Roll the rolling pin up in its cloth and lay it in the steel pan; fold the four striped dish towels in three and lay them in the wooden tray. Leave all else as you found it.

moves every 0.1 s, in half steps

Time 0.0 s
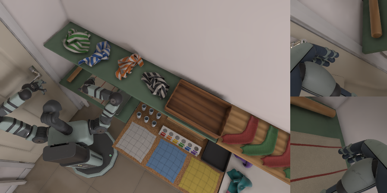C565 R408816417501600500480501598080t513490603i518589604m503590605r489590602e470754360 L322799398500600500519500402080t513510603i518411604m503410605r489410602e288755321

R501498498 L501498498
L507484495502508496500
L517460489503520490500
L525442484502530488500
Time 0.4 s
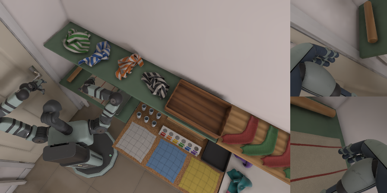C565 R408816417501600499480501598080t513490603i518589604m503590605r489590602e470754360 L325794397505600501509500400080t513510603i518411604m503410605r489410602e287756320

L527438483503532486500
L526438485503532486500
L526438485503532486500
L526438485503532486500
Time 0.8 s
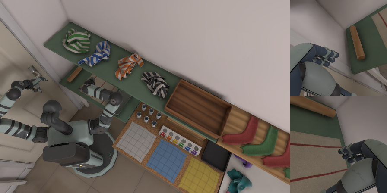C565 R408816417501600499480501598080t513490603i518589604m503590605r489590602e470754360 L331781393515599501486503401080t513510603i518411604m503410605r489410602e286756317

L526438485503530486500
L526440485505530487500
R501500498 L528440486505532487500
L528440486503532486500
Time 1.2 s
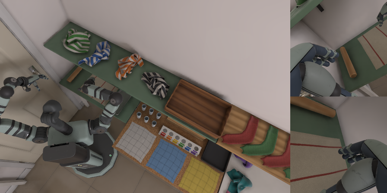C565 R408816417501600499480501598080t513490603i518589604m503590605r489590602e470754360 L336768391524597499464508407080t513510603i518411604m503410605r489410602e287756316

L528440486503532486500
L528440486503532486500
L526440485503532486500
L526438485503532486500
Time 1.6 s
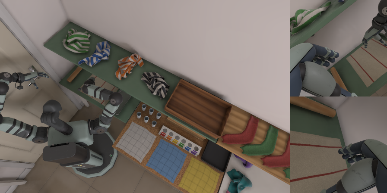C565 R408816417501600499480501598080t513490603i518589604m503590605r489590602e470754360 L342757388532594495447514417080t513510603i518411604m503410605r489410602e290754319

L528438486503530486500
L528440486503530486500
L528440486503532486500
L528440486503532486500
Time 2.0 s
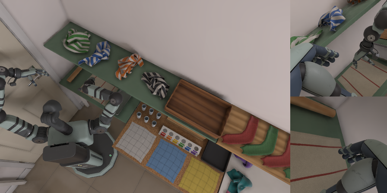C565 R408816417501600499480501598080t513490603i518589604m503590605r489590602e470754360 L348744385540591488431521431080t513510603i518411604m503410605r489410602e295751323

L528438486503532486500
L528440486503530486500
L528440486504530484500e544490540
L528438486504532484500e548494546
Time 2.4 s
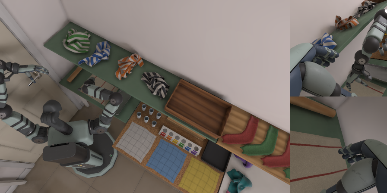C565 R408816417501600499480501598080t513490603i518589604m503590605r489590602e470754360 L354729382546586480419532451080t513510603i518411604m503410605r489410602e304748330

L530440487503532486500e547500548
L521456491501524489500
hold
R499498497 L500494496
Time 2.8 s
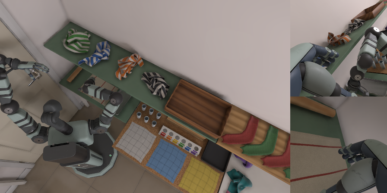C565 R408816417501600499480501598080t513490603i518589604m503590605r489590602e470754360 L358722380548584474415537463080t513510603i518411604m503410605r489410602e311748337

L498498495
hold
hold
B500501499
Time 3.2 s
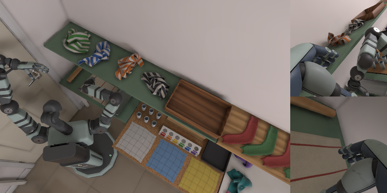C565 R408816417501600499480501598080t513490603i518589604m503590605r489590602e470754360 L358722380548584474415537463080t513510603i518411604m503410605r489410602e311748337

B502505490
B505512474
B508521456
B510527443
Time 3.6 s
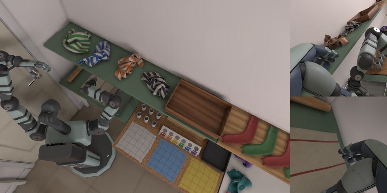C565 R412816416501600499487501599080t513490603i518589604m503590605r489590602e469754356 L359722383546584471412537469080t513510603i518411604m503410605r489410602e309748344

B512531435
B513532431
B513532433
B512528439
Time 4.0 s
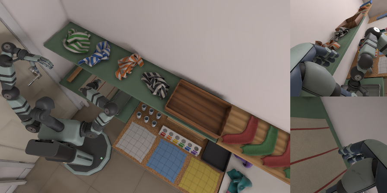C565 R419816413501600499507501600080t513490603i518589604m503590605r489590602e464754342 L361722391540584463408538487080t513510603i518411604m503410605r489410602e304748361

B509523451
B506515467
B503508484
hold
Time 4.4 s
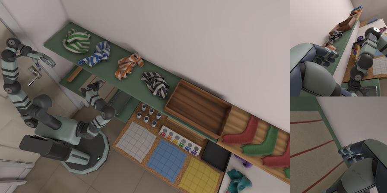C565 R423816411501600499518501598080t513490603i518589604m503590605r489590602e460754335 L362722395535584459407538497080t513510603i518411604m503410605r489410602e304748372

hold
hold
hold
hold
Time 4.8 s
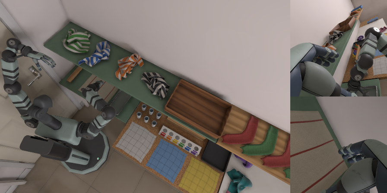C565 R423816411501600499517501598080t513490603i518589604m503590605r489590602e460754335 L363722394535584459407537497080t513510603i518411604m503410605r489410602e304748371

R498502499 L499502497
R499514497e499514502 L500514496e502516501
R499530497e500532500 L497530496e504534502
R501542498e499544502 L498544499e501544503
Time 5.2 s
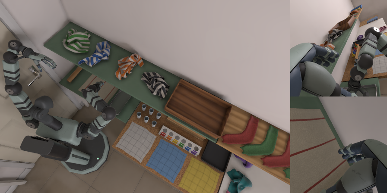C565 R423821411501600499517501598080t513490603i518589604m503590605r489590602e460757335 L363727394535584459407537497080t513510603i518411604m503410605r489410602e303751371

R500544500e501544503 L499548497e495544502
R499542497e501542503 L499542497e499542502
R499530497e500536500 L497528496e509536500
L499512497e511520501
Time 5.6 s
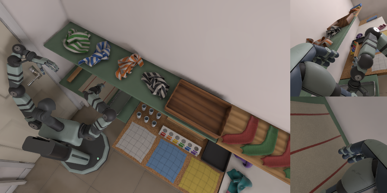C565 R423829411501600499517501598080t513490603i518589604m503590605r489590602e460766335 L362735395536584459407538496080t513510603i518411604m503410605r489410602e303760371

hold
hold
hold
hold
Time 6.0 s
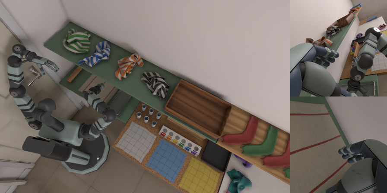C565 R423829411501600499517501598080t513490603i518589604m503590605r489590602e460766335 L363734394535584459407537496080t513510603i518411604m503410605r489410602e304761371

R482502517502488501500t500502501i500498501m500498500r500498500e506514526 L496504500504494505500
R464502537505474503500t500505501i500495501m500494500r500495500e509522543 L493506501509488512500
R457504547505468503500t500508501i500492501m500491500r500492500e504520543 L490506501510484515500
R457504547508468502500t500507500m500495500r500495500e497514539 L491504500510484515500
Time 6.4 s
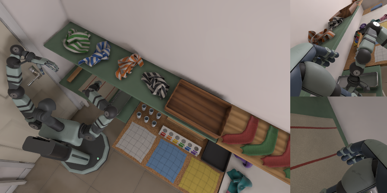C565 R417829417499600501502499600076t513495604i518583606m503584605r490585602e461769342 L361736395533588465406532491080t513510603i518411604m503410605r489410602e304759368

R458502545508468502500t500505500i500496500m500495500r500495500 L489504499511484513500
R458502545507468504500t500505501i500498500m500498500r500496500 L491506500513484514500
R458504545505470503500t500516501i500491501m500494500r500497500 L490506501512484516500
R457504547505470503500t500501500i500501500m500499500 L492506502510484515500
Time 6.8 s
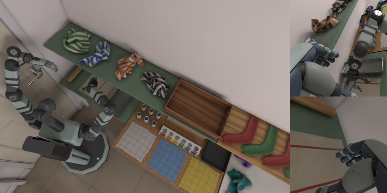C565 R407830429496600505477494597057t513507605i518576606m503578605r490579602e460772349 L359737397526594478404522481080t513510603i518411604m503410605r489410602e304757363

R457504547507468504500t500507500i500497500m500498500 L492506502510484515500
R458504544507468504500t500492499i500503499m500501500 L491506500511484513500
R465502536505474503500 L494504499509488512500
R473500529504480500500 L493504501508490511500e495498488
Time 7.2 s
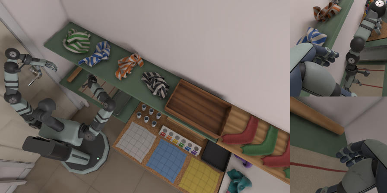C565 R398831438493599508457490590064t513501605i518578605m503578605r490579602e457775357 L357739398519597487405514473080t513510603i518411604m503410605r489410602e304755357

R477500526504482500500 L495504502506490510500e475504500
R473504529505480503500t500499500 L496504500507490508500e465508506
R464502537505476503500 L494506499509488509500e477506508
R460504544505472503500 L493506501510486510500e495502504
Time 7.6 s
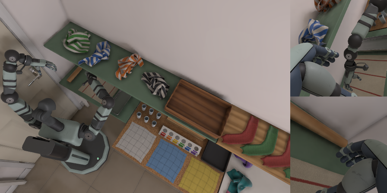C565 R393832444491599510445487583066t513500604i518579605m503578605r490579602e454778363 L356740398513599493406510466080t513510603i518411604m503410605r489410602e299756357

R458504545505470503500 L493506501511484513500e510500503
R458504545507468504500 L493506501510484515500e516498504
R458504545507468504500 L493506501510484515500e518498505
R459504546507468504500 L493506501510486515500e519498503
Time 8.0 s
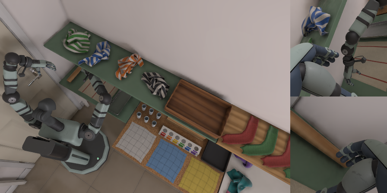C565 R382833455485598511426482565066t513500605i518579605m503578605r490579602e446783373 L354741400502600503411503455080t513510603i518411604m503410605r489410602e302755357

R459504546506470501500 L493506501510486515500e520498501
R467502537506476501500 L493506501508488511500e515500501
R482500517504486502500 L496502498504494505500
L499500497502498501500
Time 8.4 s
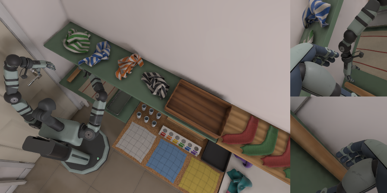C565 R377834462482598511418479553066t513500605i518579605m503578605r490579602e437789380 L352742400496600507414500449080t513510603i518411604m503410605r489410602e304755357

hold
hold
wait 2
L500498496
R502498496 L501498494
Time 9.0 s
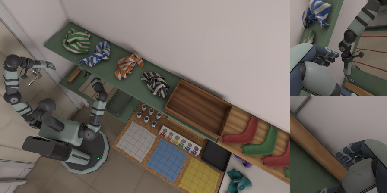C565 R377834462482598511418479553066t513500605i518579605m503578605r490579602e437789380 L353742400496600507414500449080t513510603i518411604m503410605r489410602e304755357

hold
hold
hold
R468508512501496503500t500501500i500499500m500499500r500499500
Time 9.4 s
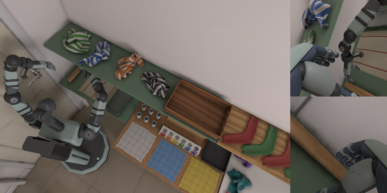C565 R377834462482598512418479553066t513500605i518579605m503578605r490579602e438789380 L353742400496600507414500449080t513510603i518411604m503410605r489410602e304755357

R437520525503492504500t500504500i500497500
R419528532503490504500t500509501i500494501m500497500r500499500
R424528532504490505500t500501500i500499500m500499500
R433538528t500498500i500502500
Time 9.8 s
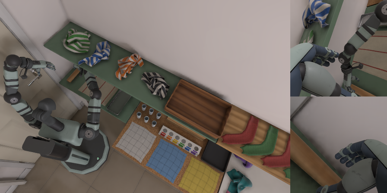C565 R362839468479597512415476547057t513505605i518574606m503576605r490578602e424797386 L353742400496600507414500449080t513510603i518411604m503410605r489410602e304755357

R447546522503496504500m500501500
R471532512
R491512504
hold
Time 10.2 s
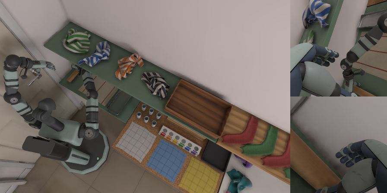C565 R355845472477597512415474545063t512502605i518577605m503577605r490578602e415805389 L353742400496600507414500449080t513510603i518411604m503410605r489410602e304755357

hold
R502498496
hold
R502500496
R502506496
R502510496
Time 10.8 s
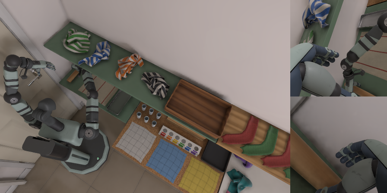C565 R355846472477597512415474545063t512502605i518577605m503577605r490578602e415805389 L353742400496600507414500449080t513510603i518411604m503410605r489410602e304755357

R501512498
R501510498
R501510498
R502510496
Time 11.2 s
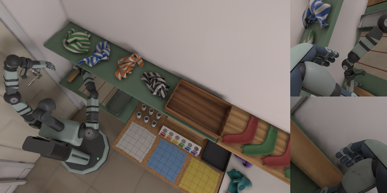C565 R355848472477597512415474545063t512502605i518577605m503577605r490578602e416806390 L353742400496600507414500449080t513510603i518411604m503410605r489410602e304755357

R502510496
R502510496
R501510498
R501510498
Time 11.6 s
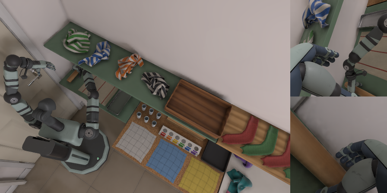C565 R355851472477597512415474545063t512502605i518577605m503577605r490578602e416807390 L353742400496600507414500449080t513510603i518411604m503410605r489410602e304755357

hold
R500500496
hold
hold
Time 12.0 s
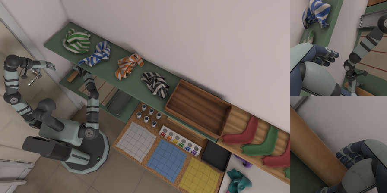C565 R355852472477597512415474545063t512502605i518577605m503577605r490578602e416807390 L353742400496600507414500449080t513510603i518411604m503410605r489410602e304755357

hold
hold
R502498496
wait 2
R502498496t500499500
Rt500502500i500496500m500496500r500496500
Rt500503500i500495500m500495500r500495500
Ri500495500m500495500r500495500
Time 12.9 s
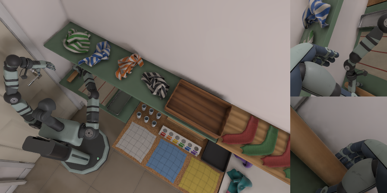C565 R355852471477597512415474545059t513503605i518574605m503574605r490575602e417807390 L353742400496600507414500449080t513510603i518411604m503410605r489410602e304755357

Rt500503500i500495500m500495500r500495500
Rt500503500i500495500m500495500r500495500
Rt500503500i500495500m500495500r500495500
Rt500503500i500495500m500495500r500495500
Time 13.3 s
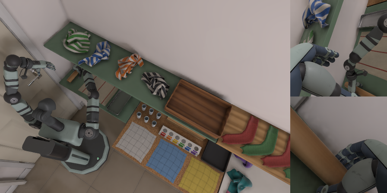C565 R355852471477597512415474545050t513506605i518569605m503569605r490569602e417807390 L353742400496600507414500449080t513510603i518411604m503410605r489410602e304755357

Rt500503500i500500499m500501500r500495500
Rt500504500i500501500m500502500r500495500
Rt500504500r500495500
Rt500504500r500501500
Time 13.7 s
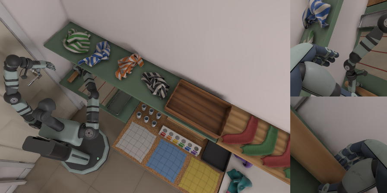C565 R355852471477597512415474545046t513510605i518569605m503569605r490563602e417807390 L353742400496600507414500449080t513510603i518411604m503410605r489410602e304755357

Rt500501500i500499500m500499500r500499500
Rt501510499i500494500m500497500
Rt501518497i500489499m500494499r500497499
Rt502523495i500488498m500493498r500496499
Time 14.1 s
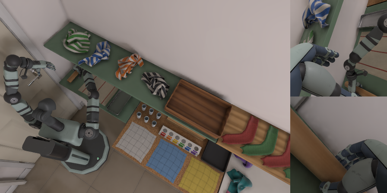C565 R355852471477597512415474545040t513513605i518565605m503567605r490565602e417807390 L353742400496600507414500449080t513510603i518411604m503410605r489410602e304755357

Rm500495499
Rt501523494i499486497m500493499
hold
hold
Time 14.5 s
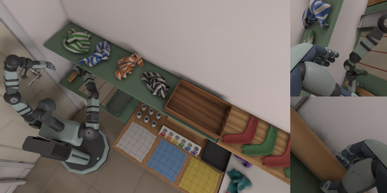C565 R355852471477597512415474545037t513515604i517565605m503565605r489565602e417807390 L353742400496600507414500449080t513510603i518411604m503410605r489410602e304755357

R511470492
R525446484
R545446474
R561468462
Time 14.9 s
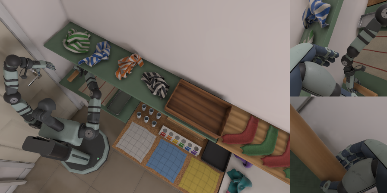C565 R361844468477597512415474546037t513515604i517565605m503565605r489564602e423800388 L352742400496600507414500449080t513510603i518411604m503410605r489410602e304755357

R570482458
R572488459500500500500
R570494458499502497500
R570498458
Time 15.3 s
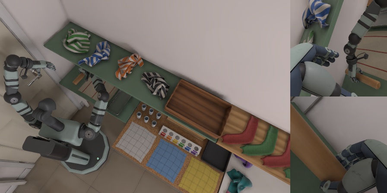C565 R374842461478597512415474546037t513515604i517565605m503565605r489564602e440793381 L353742400496600507414500449080t513510603i518411604m503410605r489410602e304755357

R568498457498502499500e567490468
R570498458498502499500e564494466
R570498458497502496500e558492463
R571500456e555492461
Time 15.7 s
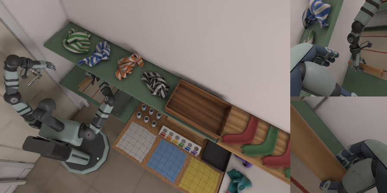C565 R389843452479597512415476548037t513515604i517565605m503565605r489564602e454791373 L353742400496600507414500449080t513510603i518411604m503410605r489410602e304755357

R568500457499502497500t499522495
R568500457499502497500
R567498459499502497500
R567500459498502499500
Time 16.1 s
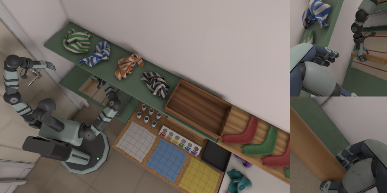C565 R406843443481598512416478549037t512514605i517564605m503565605r489564602e465789364 L353742400496600507414500449080t513510603i518411604m503410605r489410602e304754356

R568506457498502499500
R568512457
R565518460
R558522463498500499500
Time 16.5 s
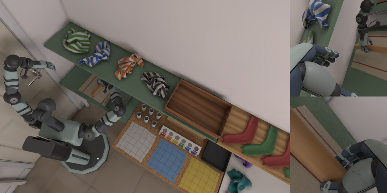C565 R420847434481598511416478550037t512514605i517564605m503565605r489564602e474790353 L353742400496600507414500449080t513510603i518411604m503410605r489410602e304754356

R536514476
R512504491
hold
hold
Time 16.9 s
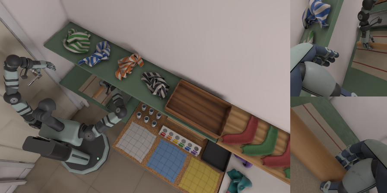C565 R423848432482598510416479550037t512514605i517564605m503565605r489564602e476792350 L353742400496600507414500449080t513510603i518411604m503410605r489410602e304754356

hold
hold
R498496499
R497496501
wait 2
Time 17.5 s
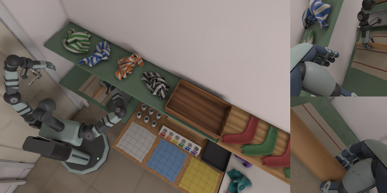C565 R423848432482598510416479550037t512514605i517564605m503565605r489564602e476791351 L353742400496600507414500449080t513510603i518411604m503410605r489410602e304754356

hold
R499498497
R499502497
R498506499
R498508499t501524494i501487498
R498506499
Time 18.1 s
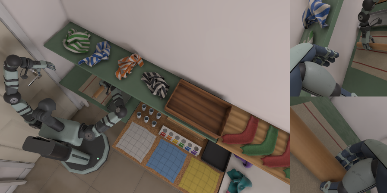C565 R423849433482598510416479550037t512514605i517564605m503565605r489564602e476792351 L353742400496600507414500449080t513510603i518411604m503410605r489410602e304754356

R499506497
R499506497
R498506499
R498506499
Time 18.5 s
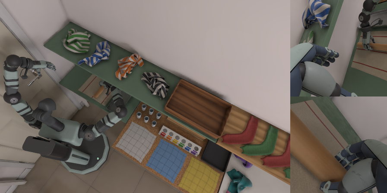C565 R423851433482598510416479550037t512514605i518564605m503565605r490564602e476793351 L353742400496600507414500449080t513510603i518411604m503410605r489410602e304754356

R499496497
hold
R498498499
hold
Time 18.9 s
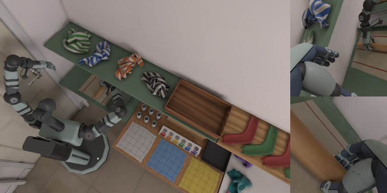C565 R423851433482598510416479550037t512514605i518564605m503565605r490564602e476792351 L353742400496600507414500449080t513510603i518411604m503410605r489410602e304754357

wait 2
Rt501518496i499490498m500495499r500497500
Rt500506500i500497500m500498500r500499500
Rt500499500i500501500m500501500r500501500
hold
Ri500501500m500501500r500501500
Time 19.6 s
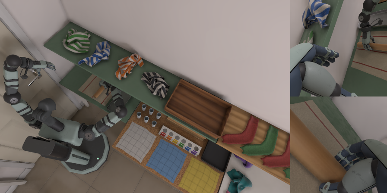C565 R423851433482598510416479550040t512512605i518565606m503565605r489565602e476792351 L353742400496600507414500449080t513510603i518411604m503410605r489410602e304754356

Rt500500499i500501500m500501500r500502500
Rt500498500i500503500m500503500r500503500
Rt500493500i500506500m500507500r500507500
Rt500494500i500506500
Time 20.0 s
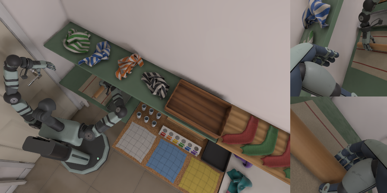C565 R423851433482598510416479550046t512510605i518568606m503569605r489569602e476792351 L353742400496600507414500449080t513510603i518411604m503410605r489410602e304754357

Rm500504500
Rt500499500m500501500
hold
Rm500499500
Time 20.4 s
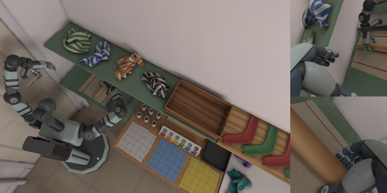C565 R423851433482598510416479550054t512506604i518572606m503573605r489572602e476792351 L353742400496600507414500449080t513510603i518411604m503410605r489410602e304754357

hold
hold
hold
hold
